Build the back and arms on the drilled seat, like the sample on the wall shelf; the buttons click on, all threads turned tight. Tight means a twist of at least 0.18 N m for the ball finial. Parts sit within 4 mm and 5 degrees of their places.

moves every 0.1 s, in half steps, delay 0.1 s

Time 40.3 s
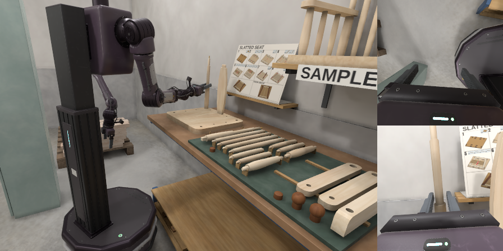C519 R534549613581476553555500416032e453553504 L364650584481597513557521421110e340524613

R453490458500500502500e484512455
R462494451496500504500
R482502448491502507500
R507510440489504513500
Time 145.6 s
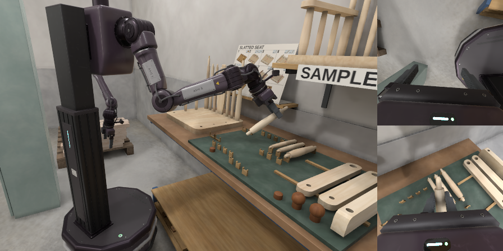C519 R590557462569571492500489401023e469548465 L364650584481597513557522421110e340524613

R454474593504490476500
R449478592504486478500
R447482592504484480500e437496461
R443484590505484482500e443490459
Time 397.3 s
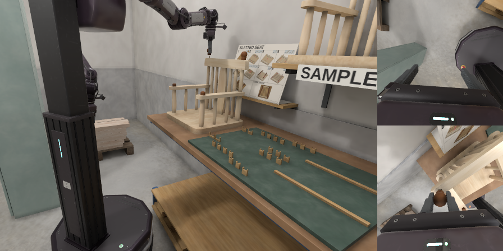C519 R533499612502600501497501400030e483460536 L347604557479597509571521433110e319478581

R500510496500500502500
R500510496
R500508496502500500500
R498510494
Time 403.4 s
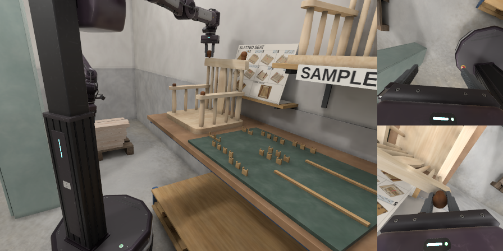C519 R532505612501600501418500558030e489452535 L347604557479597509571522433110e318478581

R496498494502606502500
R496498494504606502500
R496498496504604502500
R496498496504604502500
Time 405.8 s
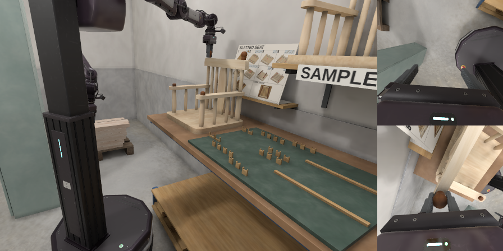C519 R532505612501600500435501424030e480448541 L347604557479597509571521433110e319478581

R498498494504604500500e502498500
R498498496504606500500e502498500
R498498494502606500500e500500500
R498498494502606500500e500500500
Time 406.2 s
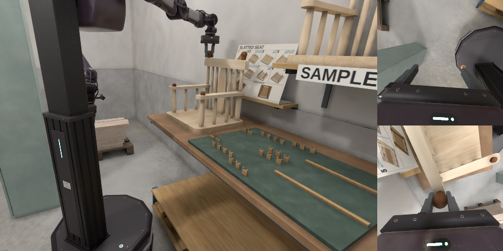C519 R532505612501600501400501493030e480448541 L347604557479597509571521433110e319478581

R498498494502606500500e500490502
R496498494502606500500e500492502
R496498494502582502500
R496498494502540502500
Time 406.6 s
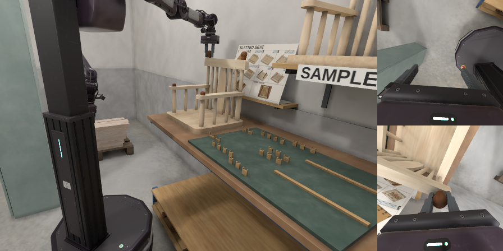C519 R532505612502600501424501565030e480447541 L347604557479597509571521433110e319478581

hold
hold
R496498494502500500512
hold
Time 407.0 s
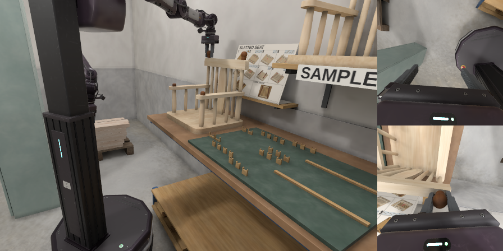C519 R532505612502600501431500573030e480447542 L347604557479597509571522433110e319478581

hold
hold
R498498494500492500500e504502498
R498498494500454500500e504518494
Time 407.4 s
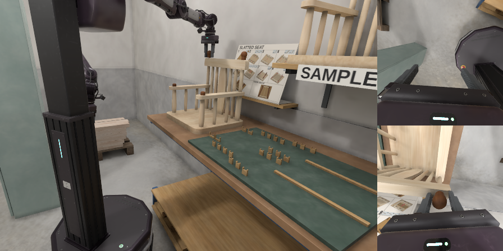C519 R532505613502600501431500572042e480447541 L347604557479597509571521433110e319478581

R499498492500416500500
R499500492498398498500
R498498494498396498500
R498498494498396500500
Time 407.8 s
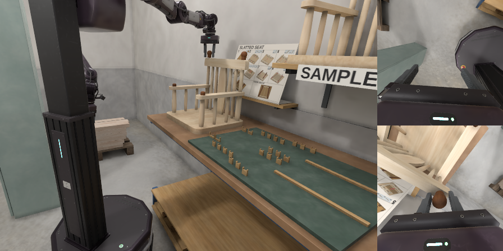C519 R532505613502600501402501518042e481455539 L347604557479597509571521433110e319478581

R499498492500394500500
R498498494500394498500
R498498494500396498500
R498498496498396500500
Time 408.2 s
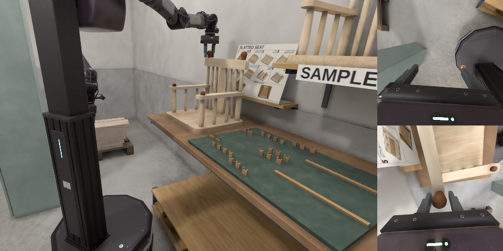C519 R532505612502600501419502441042e482461536 L347604557479597509571521433110e319478581

R498498496498396500500
R498498496500396498500
R498500494500396498500
R498498496498396500500
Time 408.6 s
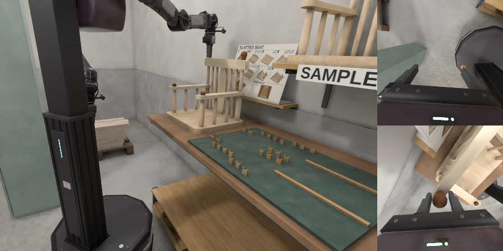C519 R532505612502600502485502401042e483463534 L347604557479597509571521433110e319478581

R498496496498396500500
R496498496500396498500e518470501
R496500496500396498500
R498496496498394500500
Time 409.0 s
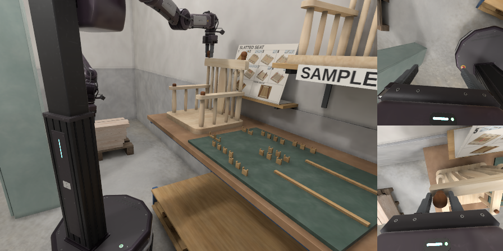C519 R532505612502600502561500420042e487458534 L347604557479597509571521433110e319478581

R498496494498394500500
R496496494500396498500
R494498494500396498500
R496498494498396498500e506472502
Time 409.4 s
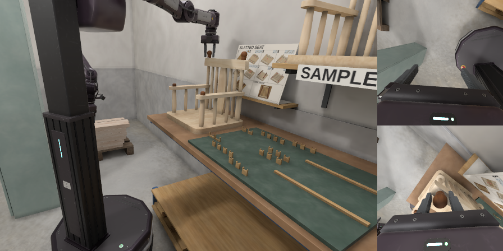C519 R532505612501600502599499489042e490449535 L347604557479597509571522433110e319478581

R498496494498396498500e502484502
R496498494498396498500e500492502
R496498494498396498500e498498502
R496498494498394498500e498498502
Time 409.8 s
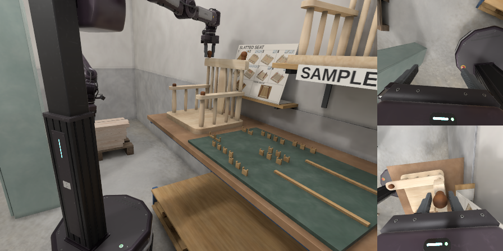C519 R532505612502600501578498563042e490448535 L347604557479597509571521433110e319478581

R496498494500394500500e498498504
R496498494500394500500e498498504
R496498494498394498500e498500500
R496498494498394496500
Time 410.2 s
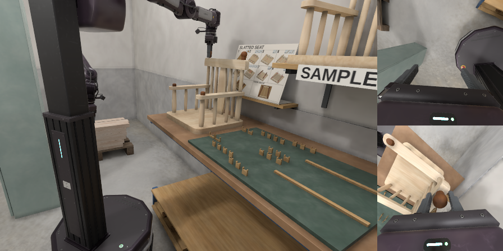C519 R532505612501600501509499600042e490448535 L347604557479597509571522433110e319478581

R496498496500394498500e500492502
R496496494500396500500e498502502
R494498494498396498500e496506502
R496498494500394498500
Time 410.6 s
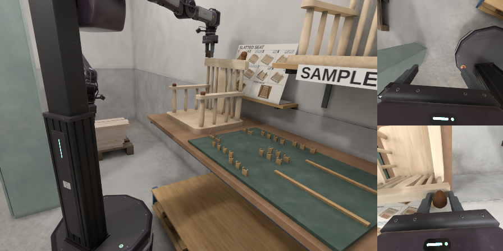C519 R532505612501600501435500576042e490448535 L347604557479597509571521433110e319478581

R496498494500400498500e502486502
R498496494500438498500
hold
R496496494500498500500
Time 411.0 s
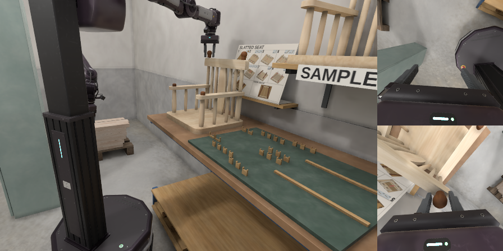C519 R532505612502600502404501528042e491446535 L347604557479597509571522433110e319478581

hold
R496498494500500500460
R496498494500500500460
R496498494500500500460
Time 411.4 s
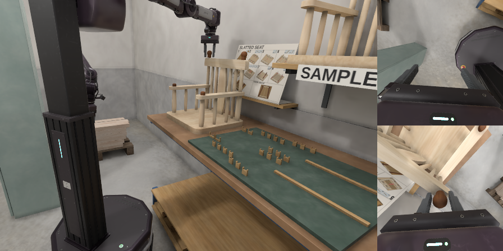C519 R532505612502600501404501528040e491446535 L347604557479597509571521433110e319478581

R494498494500502500460
hold
hold
R496498494500506500500
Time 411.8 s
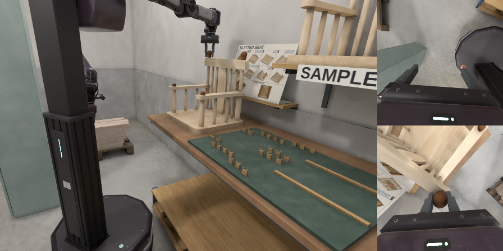C519 R532504612502600501404501528031e491446535 L347604557479597509571522433110e319478581

R496498494502544502500e496516500
R496498494502584502500
R494498494502602502500
R494498494502604502500
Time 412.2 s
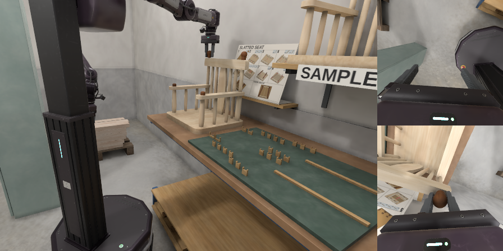C519 R532505612502600501431501573031e489452535 L347604557479597509571522433110e319478581

R494498496502606502500
R496498496504606502500
R496498496504604502500
R496498496504604502500
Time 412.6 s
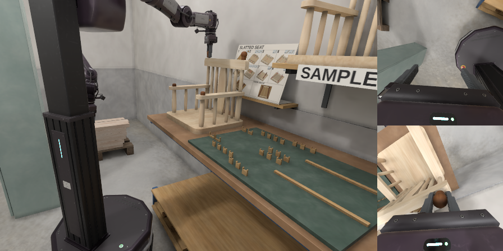C519 R532505612501600501505499600031e486459535 L347604557479597509571522433110e319478581

R496498496504604500500
R498498498502604500500
R498498498502606500500
R498498496504606500500
